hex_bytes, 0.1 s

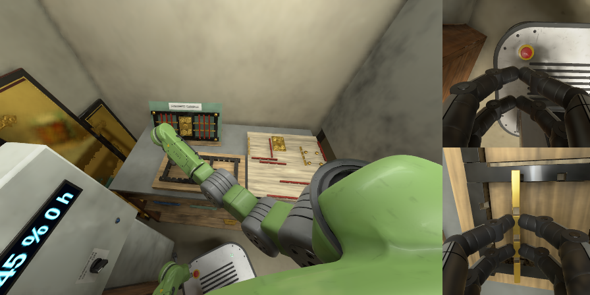R -218 665 460, 4 98 19, -10 20 -98, 1, tips 18 -8 146, 18 9 146, -18 9 145, -18 -8 145. L -195 1010 -20, 0 100 0, 92 0 38, 0, tips 18 9 146, 18 -4 146, -18 -6 146, -18 7 146. Base. Head -22 50. Camera 1502, 0 77 64, 100 0 0

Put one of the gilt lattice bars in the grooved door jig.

7F5800805800800800FFF8008008008008008008008008008008008008057FA804800800800FFF800800800800800800800800800800800800800800800800800
